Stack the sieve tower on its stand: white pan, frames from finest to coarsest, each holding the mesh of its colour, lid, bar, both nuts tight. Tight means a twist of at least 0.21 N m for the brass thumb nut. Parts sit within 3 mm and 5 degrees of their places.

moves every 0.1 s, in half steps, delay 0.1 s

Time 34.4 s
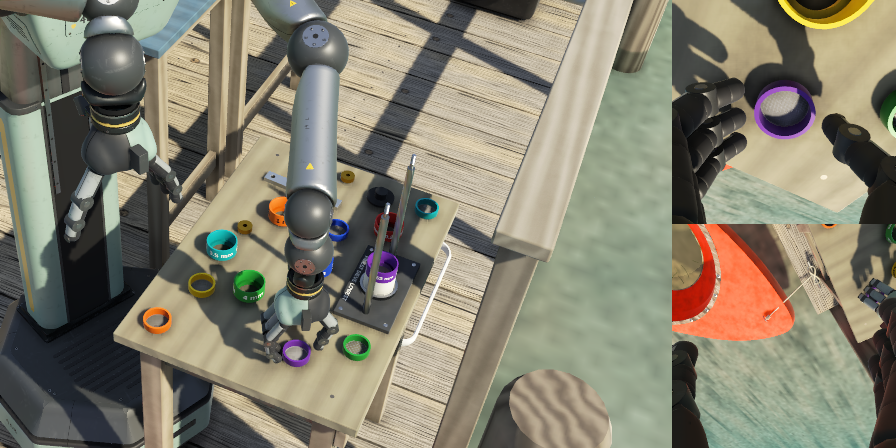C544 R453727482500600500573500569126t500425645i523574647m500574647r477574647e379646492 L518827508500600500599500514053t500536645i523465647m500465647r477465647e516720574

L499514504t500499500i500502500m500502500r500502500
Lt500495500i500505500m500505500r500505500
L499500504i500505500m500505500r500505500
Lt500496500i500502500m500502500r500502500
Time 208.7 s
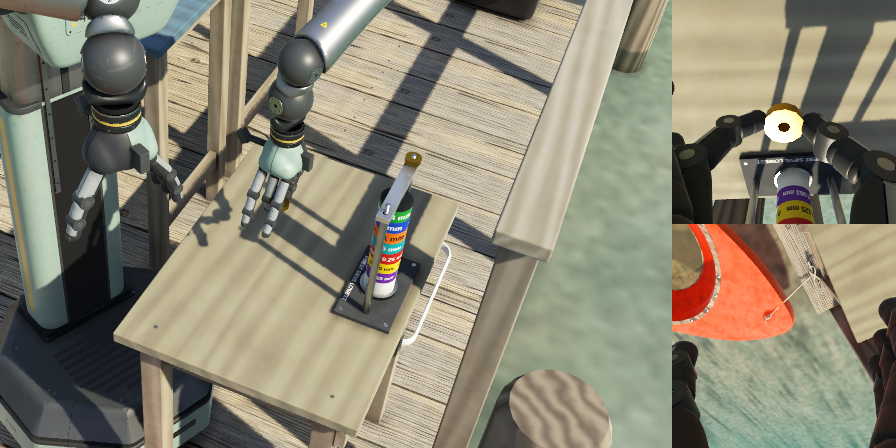C544 R453727483500600500573500569126t500425645i523574647m500574647r477574647e379646492 L507800570500600500550500586023t500521645i523418643m500480646r477415643e551696620

L551418457500464500500t500492497i500503501m500511496e487422493
L554416455500462500500t500493498m500510497e483424492
L555420458500464500500e483438492
L555424460500464500500t500494498e480440489
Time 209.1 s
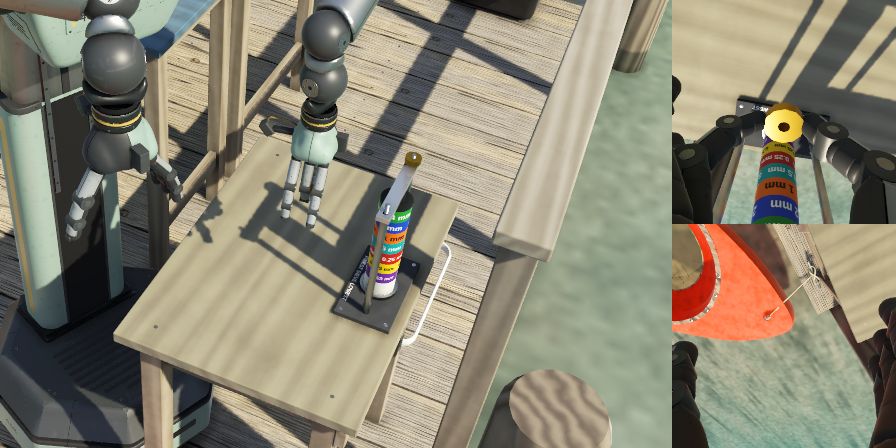C544 R453727483500600500573500569126t500425645i523574647m500574647r477574647e379646492 L519782560500600500524500597023t500521645i523422645m500480646r477415643e549679621

L554430461500464498500e479452483
L556434462500464498500m500510497e482466481
L556444464500462500500e480466479
L558452462498462500500m500509497e478468472
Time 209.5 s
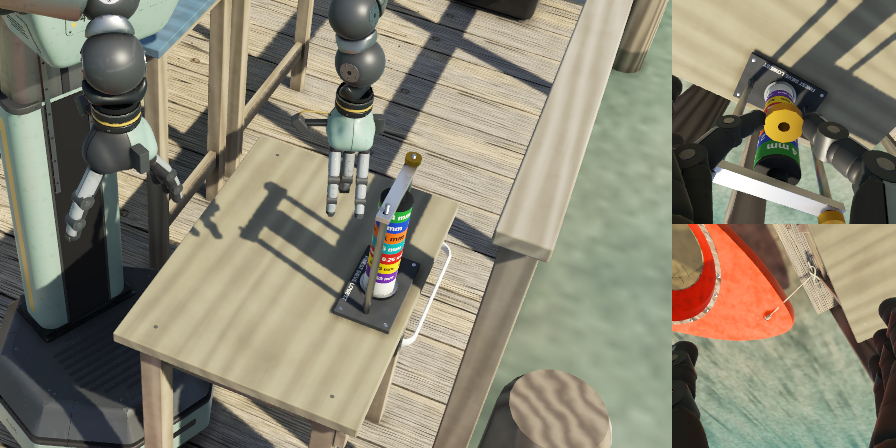C544 R453727483500600500573500569126t500425645i523574647m500574647r477574647e379646492 L533764549500600500493500600023t500521645i523423645m500480646r477415643e544668618

L562462463498464500500e481484467
L562474465500464500500
L554486470500468498500
L543494475500476498500
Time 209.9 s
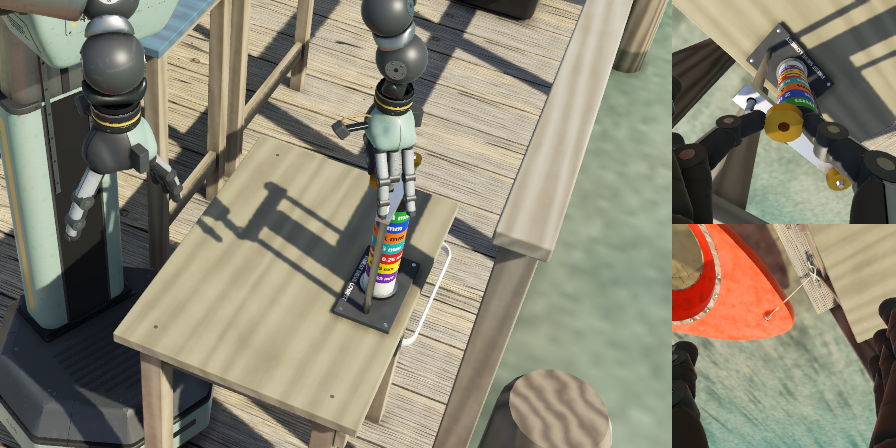C544 R453727483500600500573500569126t500425645i523574647m500574647r477574647e379646492 L545756541499600500468500595023t500521645i523423645m500480646r477415643e540664612

L524496487498486500500
hold
hold
L499498504500500498500
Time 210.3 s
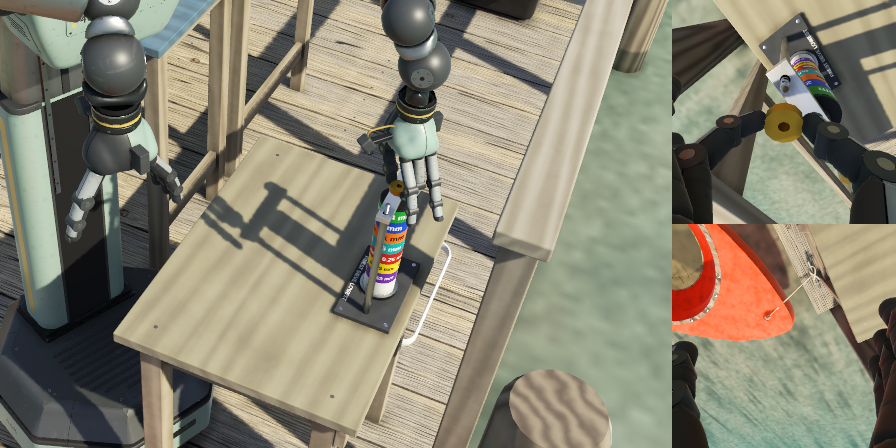C544 R453727483500600500573500569126t500425645i523574647m500574647r477574647e379646492 L552755536500600500453500588023t500521645i523423645m500480646r477415643e539666609

L500498502
hold
L496500499
L485510494
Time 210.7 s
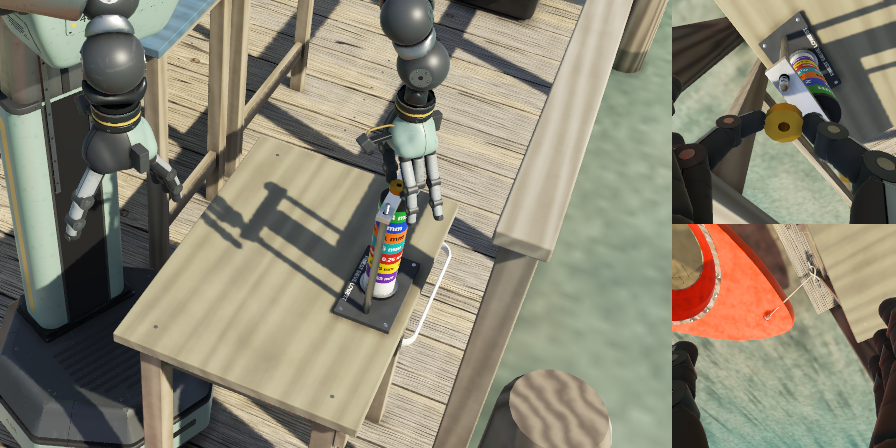C544 R453727483500600500573500569126t500425645i523574647m500574647r477574647e379646492 L553755536500600500453500588023t500521645i523423645m500480646r477415643e539666608

L476518488
L483518492
L492514498
L497512503
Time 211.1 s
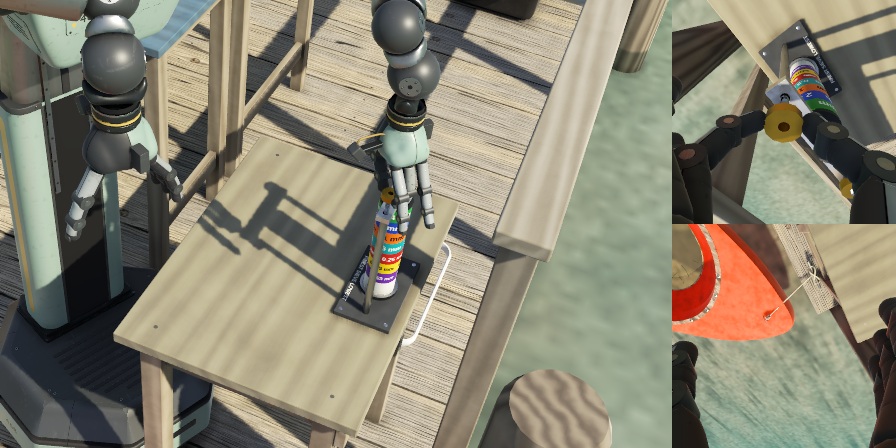C544 R453727483500600500573500569126t500425645i523574647m500574647r477574647e379646492 L549758534500600500453500588023t500521645i523423645m500480646r477415643e539667606

L499514504
L499516504
L500514502
L500512502
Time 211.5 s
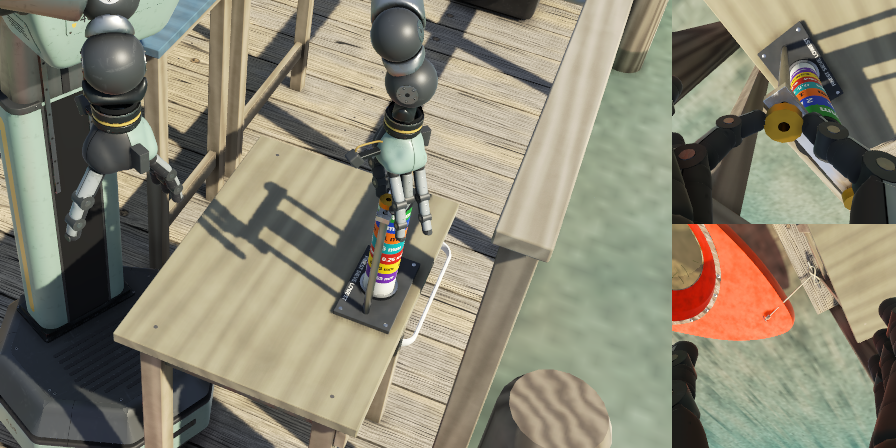C544 R453727483500600500573500569126t500425645i523574647m500574647r477574647e379646492 L549762534500600500453500588023t500521645i523423645m500480646r477415643e540669606

L500506502500508500500
L499502504500544500500e492490490
L498500501500584500500
L498498501500604500500m500510497
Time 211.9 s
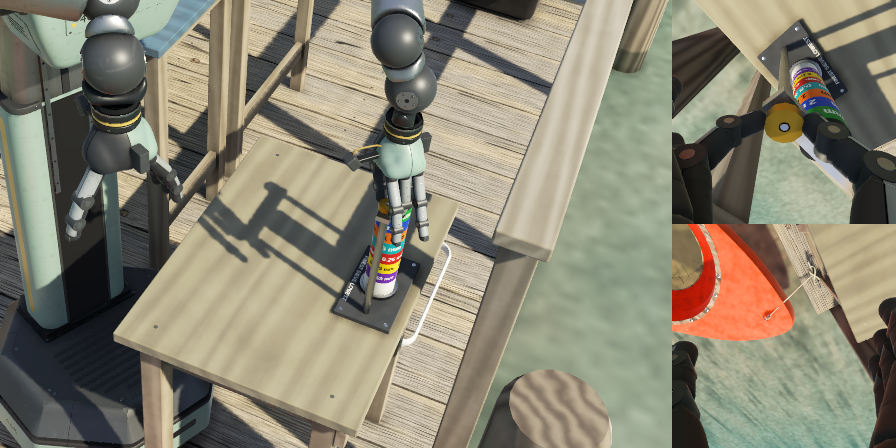C544 R453727483500600500573500569126t500425645i523574647m500574647r477574647e379646492 L549764534500600500466500594024t500522645i523423645m500480646r477415643e539669605

L500498502500608500500
L500500502500606500500t500493498m500511497
L500498502500608500500e498504491
L500498502500608500500
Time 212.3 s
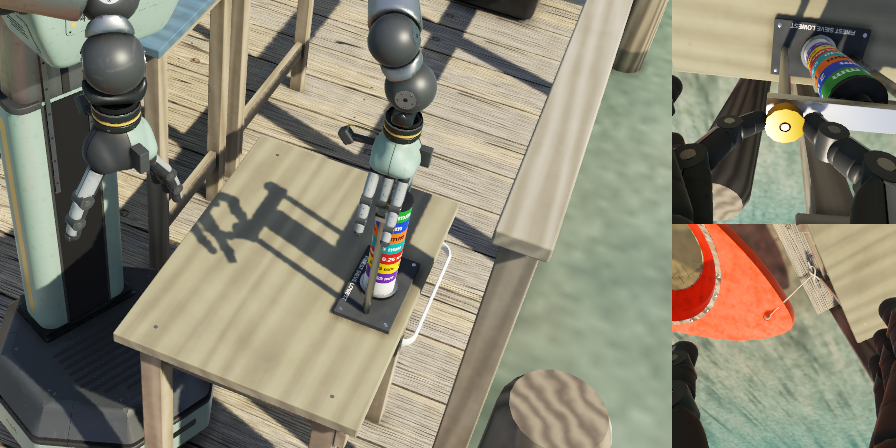C544 R453727483500600500573500569126t500425645i523574647m500574647r477574647e379646492 L549764534500600500544500590023t500522645i523423645m500481646r477415643e537665605

L500500502500606500500m500509497e499506494
L500500500500606498500e501510494
L500498500500606500500t500493498m500508497
L498498500500606500500t500494498e499506494
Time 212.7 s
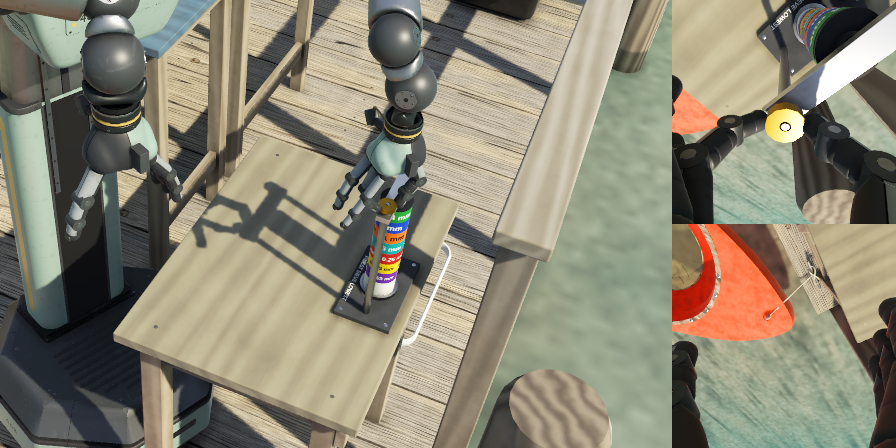C544 R453727483500600500573500569126t500425645i523574647m500574647r477574647e379646492 L549764535500600500595500530023t500522645i523423645m500481646r477415643e538666605

L498500500500604498500
L498500500500606500500e497502493
L496498499500608500500t500493498m500510497e497502493
L496498499500606500500t500492498m500511497e499506494
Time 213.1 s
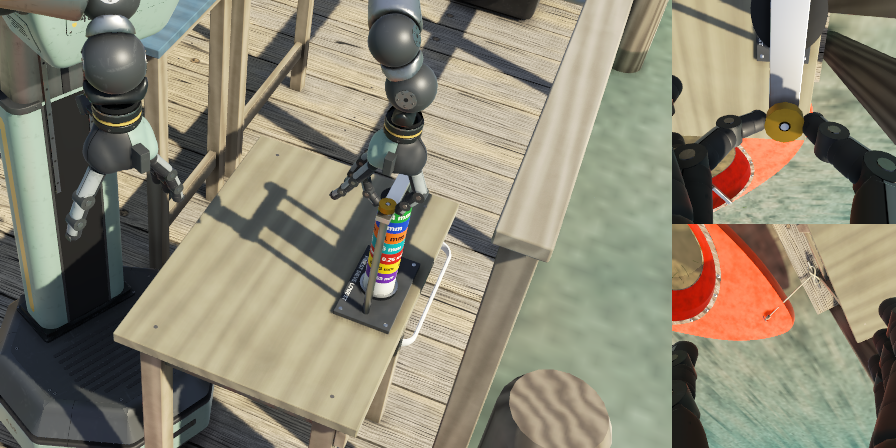C544 R453727483500600500573500569126t500425645i523574647m500574647r477574647e379646492 L549764535500600500587500451024t500522645i523423645m500481646r477415643e538666605

L496498499500606500500m500511496e499506494
L496498499500606500500e497502493
L496498501500606500500t500493498e499504494
L496498501500606500500e499504494
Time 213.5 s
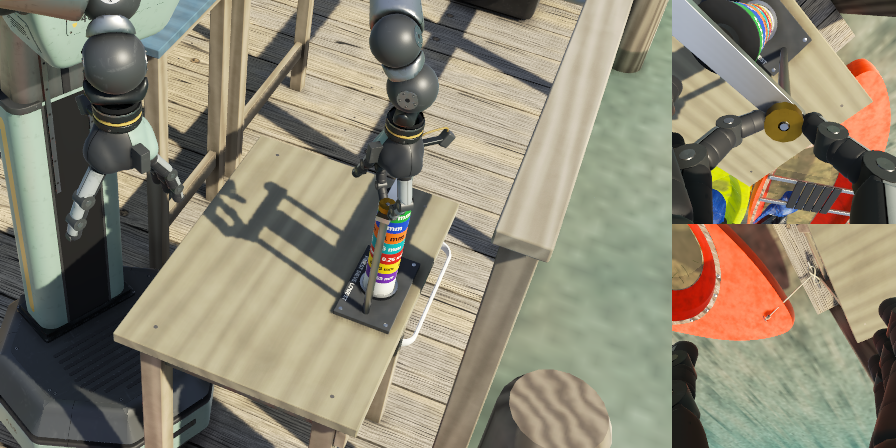C544 R453727483500600500573500569126t500425645i523574647m500574647r477574647e379646492 L550764534500600500525500403023t500521645i523423645m500480646r477415643e538666605

L496500501500606500500e499506494
L496498501500606500500t500494498m500510497e499506494
L495498503500606500500e497502493
L495500503500606500500e499506494
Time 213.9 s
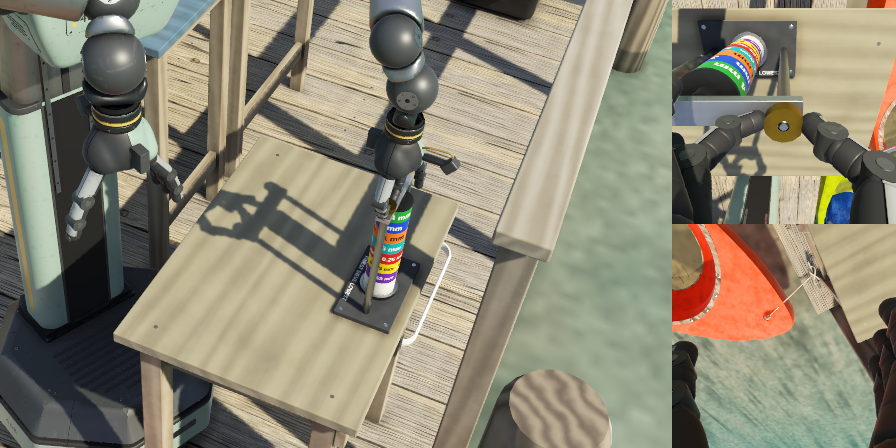C544 R453727483500600500573500569126t500425645i523574647m500574647r477574647e379646492 L550764534500600500456500410023t500521645i523423645m500480646r477415643e538666605

L495498503500606500500
L495498503500606500500
L495498503500600500500
L497498503500562500500
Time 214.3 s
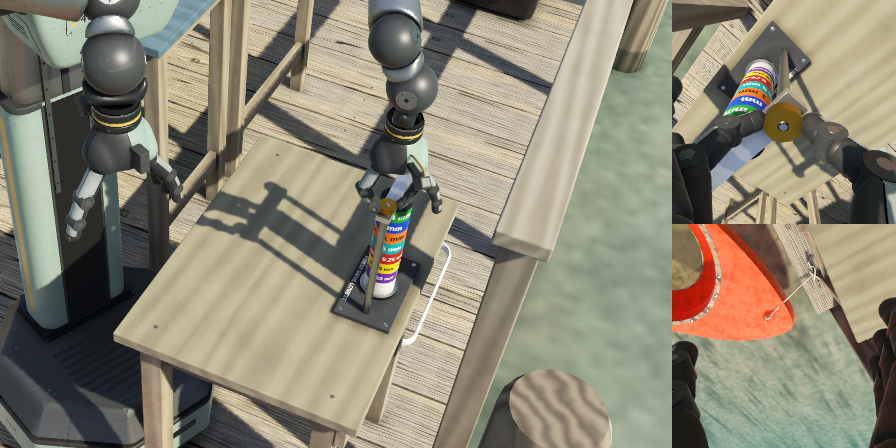C544 R453727483500600500573500569126t500425645i523574647m500574647r477574647e379646492 L550764534500600500402500480023t500521645i523423645m500480646r477415643e537664605

hold
Lm500512496
hold
L497500503500500500500t500496499m500509497r500497498
L497500503500504500500t500499499m500503499r500499499
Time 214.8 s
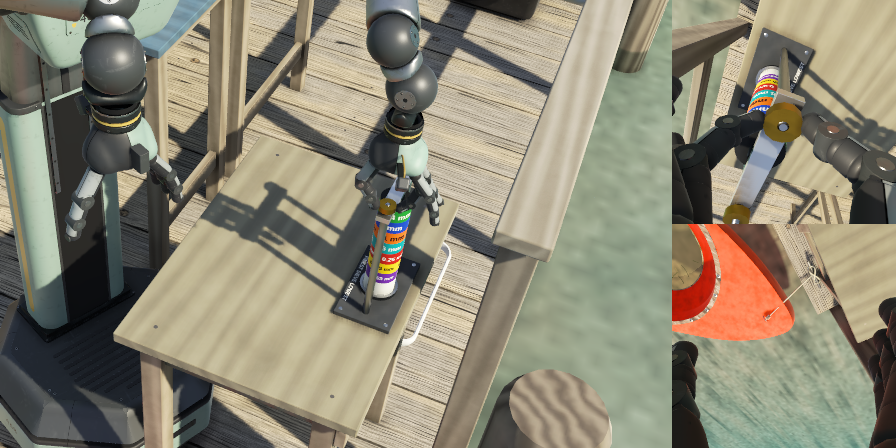C544 R453727483500600500573500569126t500425645i523574647m500574647r477574647e379646492 L549764534500600500400500507023t500521645i523423645m500480646r477415643e536662604

L497498503500498500500t500501500m500499500r500499500
L497498503500458500500
L499500504500416500500t500501500r500498499
L500500502500396500500t500502500m500499500
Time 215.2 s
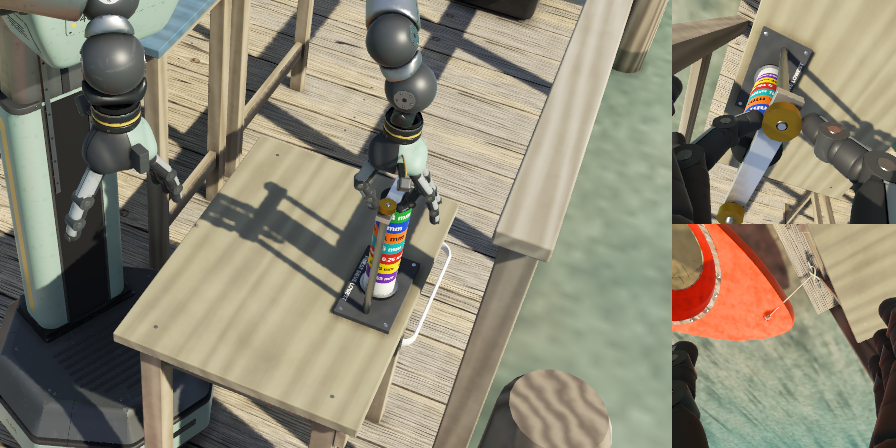C544 R453727483500600500573500569126t500425645i523574647m500574647r477574647e379646492 L549764534500600500400500495026t500522644i523423645m500478646r477416643e536663604

L500498502500394500500t500505500i500497499m500497500r500498499
L500498502498394500500t500508500i500490495m500494500r500493495
L499498504498392500500t500506500i500484491m500496500r500489493
L499498504500392500500i500484490r500492494
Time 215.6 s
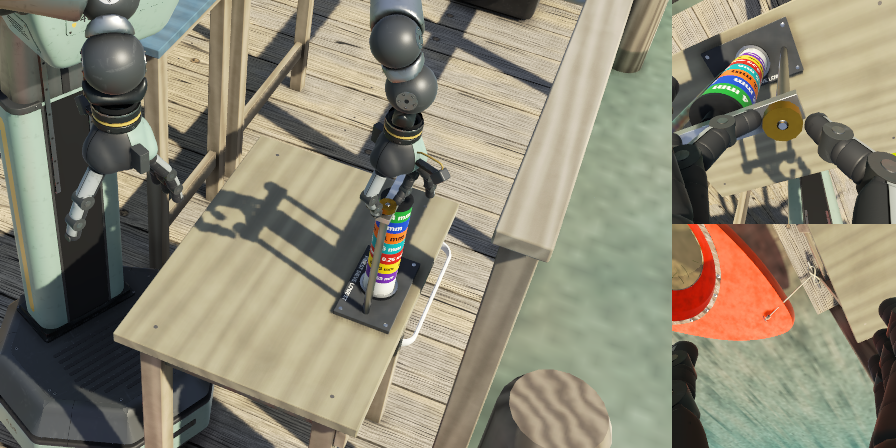C544 R453727483500600500573500569126t500425645i523574647m500574647r477574647e379646492 L549764534500600500433500425034t500526645i523419643m500474646r477413641e539669606

L500498502500394500500i500486490r500489491e500510492
L498498501500394500500i500491493r500491493e497500495
L498498501500394500500i500494495r500493494e496498493
L498500501500394500500e497504493
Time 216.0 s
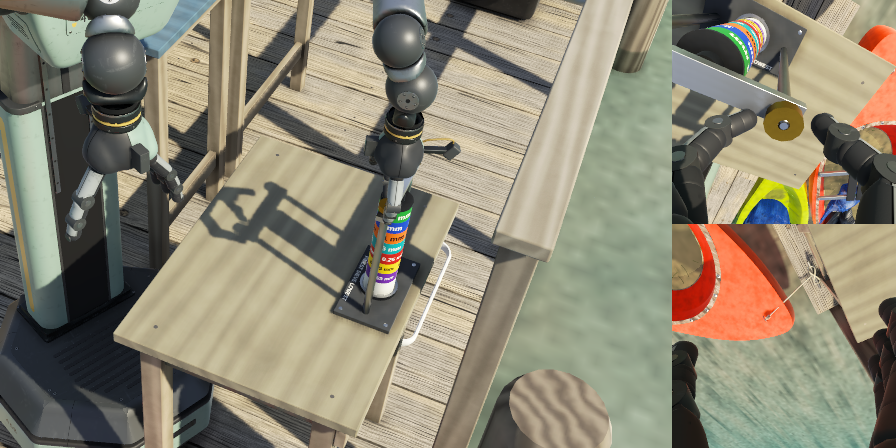C544 R453727483500600500573500569126t500425645i523574647m500574647r477574647e379646492 L549764534500600500509500400039t500530645i523401632m500472646r477401632e541671606

L500498502498394500500i500498498e497502493
L499498504498394500500r500499499e499504494
L499498504500392500500e497502493
L500500502500392500500i500499500e499508494
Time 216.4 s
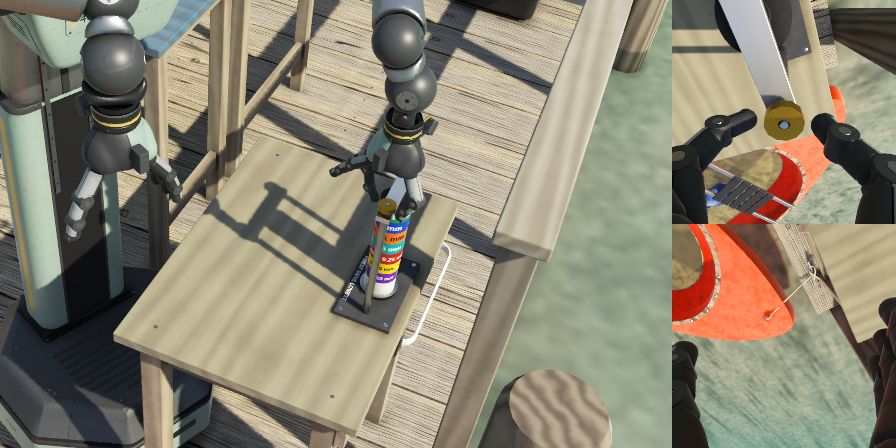C544 R453727483500600500573500569126t500425645i523574647m500574647r477574647e379646492 L549764534500600500578500437039t500530645i523398629m500472646r477398630e541671606

L498498501500394500500e497504493
L498498501498394500500e497498495
L500498502498392500500e497500493
L499498504500392502500e497502493
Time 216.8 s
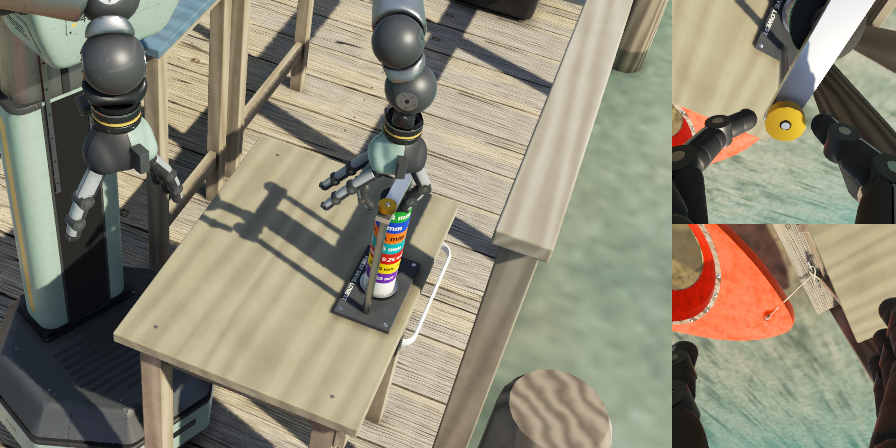C544 R453727483500600500573500569126t500425645i523574647m500574647r477574647e379646492 L549764534500600500599500513040t500530645i523397629m500472646r477398629e540671606

L499498504500394502500e499504496
L500498502500392500500e497502493
L500498502500394500500e499504496
L498498501498394500500e499504496
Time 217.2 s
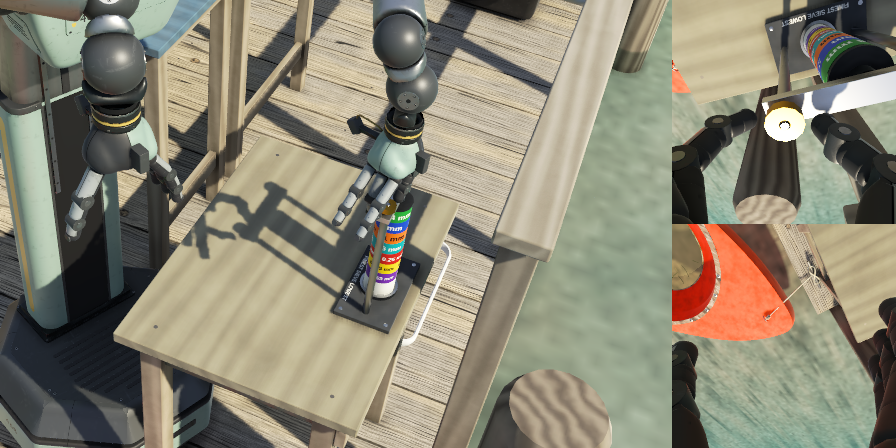C544 R453727483500600500573500569126t500425645i523574647m500574647r477574647e379646492 L549764534500600500558500582040t500530645i523397629m500472646r477398629e540671606

L497500503498392500500e499502496
L499498504500396500500e497502493
L500498502500394500500e499506494
L498498501500394500500e499504496
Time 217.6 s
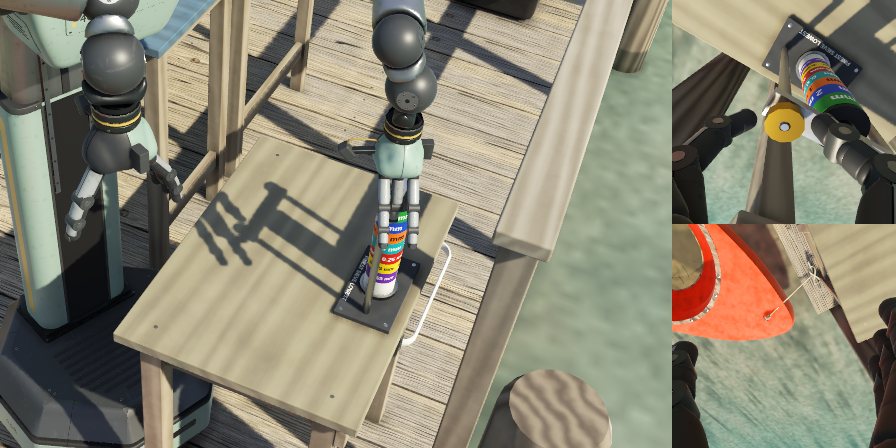C544 R453727483500600500573500569126t500425645i523574647m500574647r477574647e379646492 L549764534500600500481500598040t500530645i523397629m500472646r477398629e540671606

L498498501498402500500e499502496
L500498502498436500500
hold
L499500504
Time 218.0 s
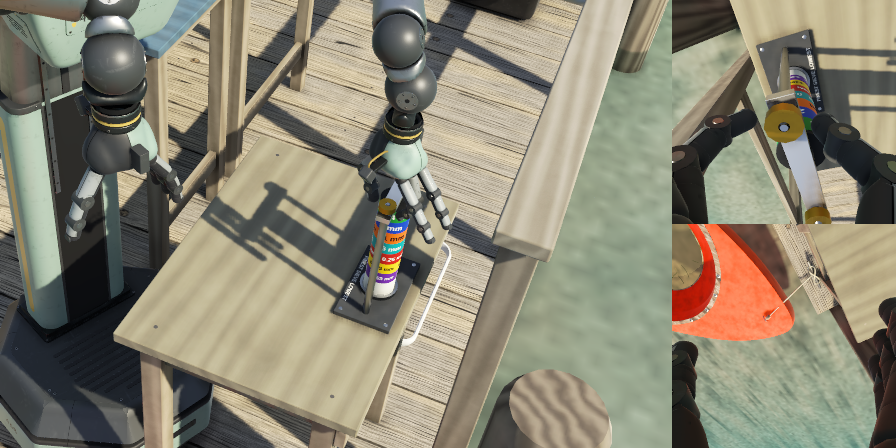C544 R453727483500600500573500569126t500425645i523574647m500574647r477574647e379646492 L549764534500600500426500567040t500530645i523397629m500472646r477398629e541672606

hold
hold
hold
L498498501500502500500t500497500m500503500
L498498501500504500500t500494500m500507500
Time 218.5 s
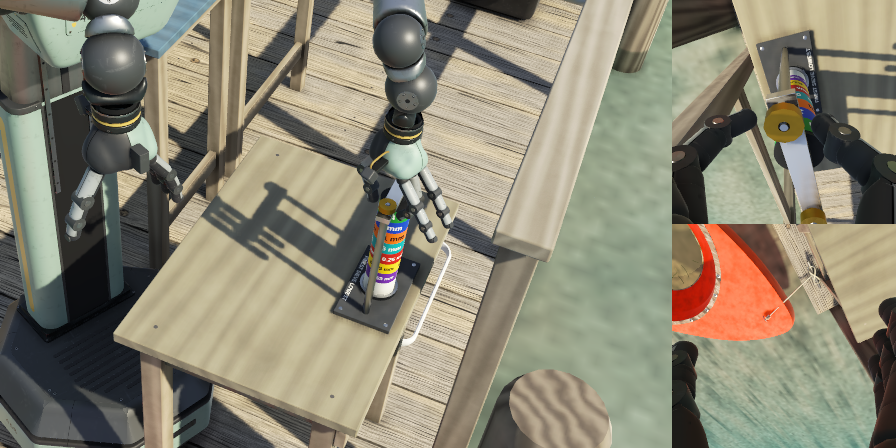C544 R453727483500600500573500569126t500425645i523574647m500574647r477574647e379646492 L549764534500600500424500565039t500530645i523397629m500472646r477398629e541672606

L498498501500504500500t500490500m500510500
Lt500499500m500502500
L499498504t500495499i500502501m500507498r500502502
L499498504500508500500t500493498i500505504m500512496r500506505
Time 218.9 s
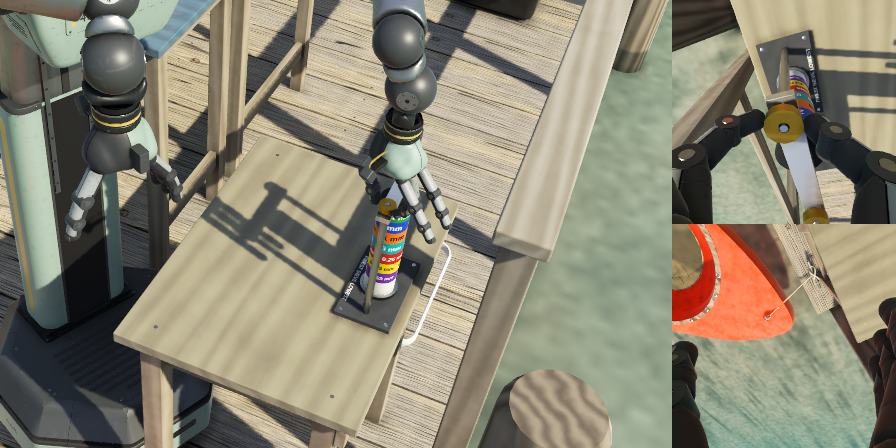C544 R453727483500600500573500569126t500425645i523574647m500574647r477574647e379646492 L549764534500600500425500566027t500524645i523397629m500479647r477398629e541672606

L499498504500546500500t500489497i500506505m500517494r500506505
L497498503500584500500i500506505r500506505e488482489
L497498503500602500500t500490497i500506505r500506505
L498496501500608500500i500507505r500507505
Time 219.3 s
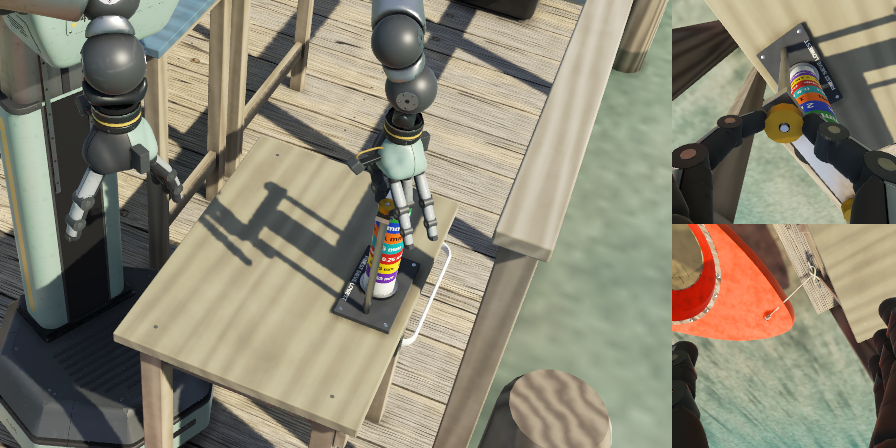C544 R453727483500600500573500569126t500425645i523574647m500574647r477574647e379646492 L549764534500600500460500591023t500521644i523404635m500481646r477404635e540670606

L500498502500606500500i500507504r500507505
L500498502500608498500i500507504
L500498502500604498500i500507504r500505503e497502493
L500498500500604500500i500507504r500503502
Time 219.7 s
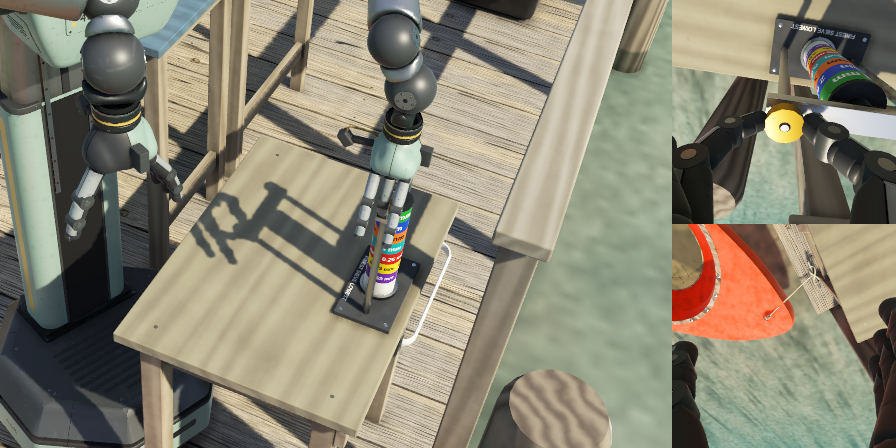C544 R453727483500600500573500569126t500425645i523574647m500574647r477574647e379646492 L549764534500600500539500592022t500522644i523413640m500481646r477411640e538665605

L500498500500606500500i500507504r500502501e499504496
L500498500500608500500i500505503r500502501
L498498500500606500500e499506494
L498498500500608500500e501510494
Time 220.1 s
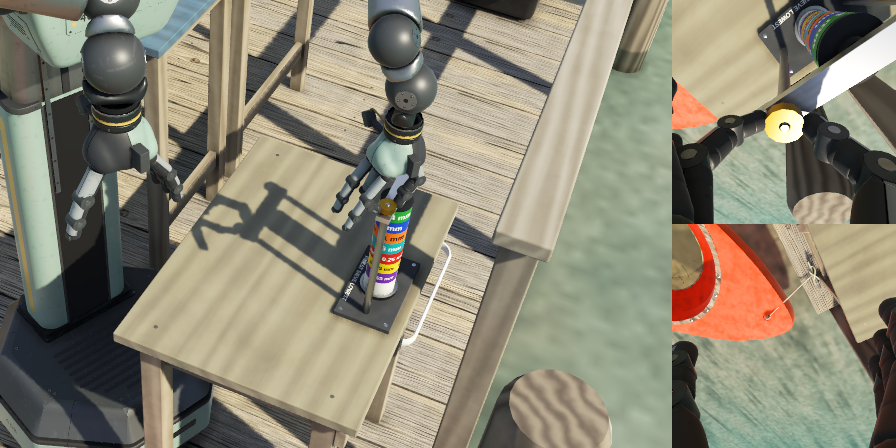C544 R453727483500600500573500569126t500425645i523574647m500574647r477574647e379646492 L549764535500600500589500545022t500522644i523419644m500481646r477415642e537665605

L498498500500608500500r500502501
L498498500500606500500e499504494
L498498500500606500500
L498498500500604500500e499506494
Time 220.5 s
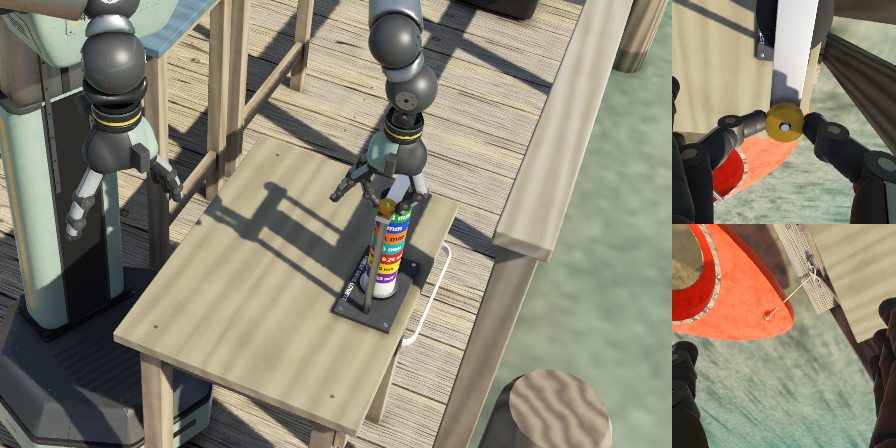C544 R453727483500600500573500569126t500425645i523574647m500574647r477574647e379646492 L549764535500600500590501457022t500522644i523421645m500481646r477417643e538666605

L496498499500606498500i500500499r500502501e501510496
L496498499500606500500
L496498499500608500500e499504494
L496498499500608500500i500501500r500501500
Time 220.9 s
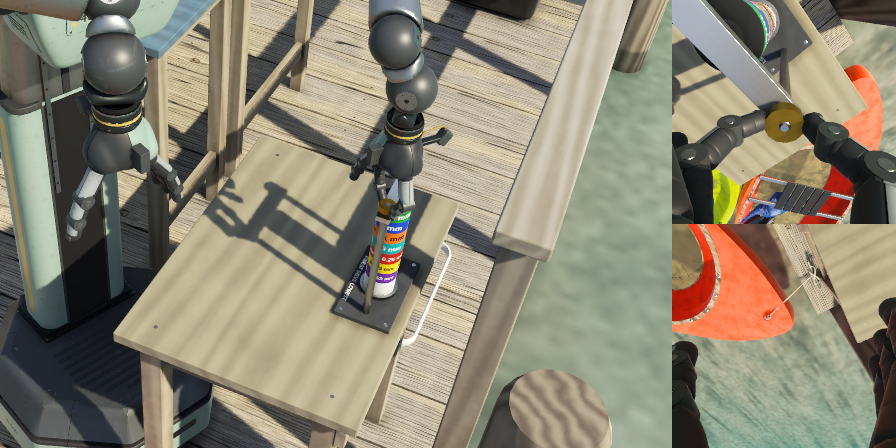C544 R453727483500600500573500569126t500425645i523574647m500574647r477574647e379646492 L550764535500600501531500405022t500521644i523421644m500481646r477418644e538666605

L496498499500606500500e499506496
L494498499500606500500i500501501m500515495r500502500
L494498501500606500500r500503501e499504494
L496498501500606500500e501506494
